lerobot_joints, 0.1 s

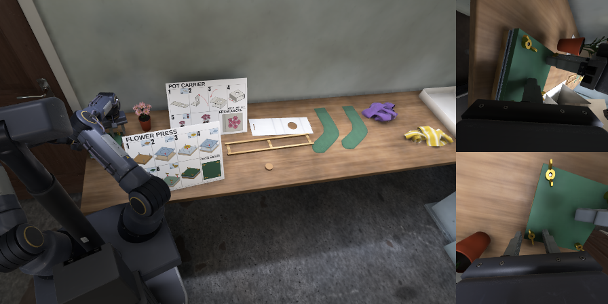R joints -29 79 -66 64 50 65 157, 612 -181 57, 0 0 -100, 0 100 0, 43. L joints 1 74 18 66 18 43 -13, 575 -87 57, -5 -76 -65, -4 -65 76, 0. Torso joints 569. Base. Camera -431 -160 1172, 50 -34 -79, -46 -88 9
{"right_j1.pos": -29.1, "right_j2.pos": 79.0, "right_j3.pos": -65.8, "right_j4.pos": 64.4, "right_j5.pos": 49.7, "right_j6.pos": 64.7, "right_j7.pos": 157.0, "right_grip.pos": 39, "left_j1.pos": 0.8, "left_j2.pos": 73.9, "left_j3.pos": 17.7, "left_j4.pos": 65.8, "left_j5.pos": 18.2, "left_j6.pos": 43.4, "left_j7.pos": -12.5, "left_grip.pos": 0, "t1.pos": 568.6, "forward.pos": 0.0, "left.pos": 0.0, "turn_left.pos": 0.0}

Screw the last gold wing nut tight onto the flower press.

{"right_j1.pos": -27.9, "right_j2.pos": 76.5, "right_j3.pos": -60.9, "right_j4.pos": 64.3, "right_j5.pos": 44.1, "right_j6.pos": 62.6, "right_j7.pos": 132.4, "right_grip.pos": 39, "left_j1.pos": 0.7, "left_j2.pos": 74.1, "left_j3.pos": 17.4, "left_j4.pos": 65.7, "left_j5.pos": 18.0, "left_j6.pos": 43.2, "left_j7.pos": -12.3, "left_grip.pos": 0, "t1.pos": 568.3, "forward.pos": -0.1, "left.pos": -0.2, "turn_left.pos": 0.0}
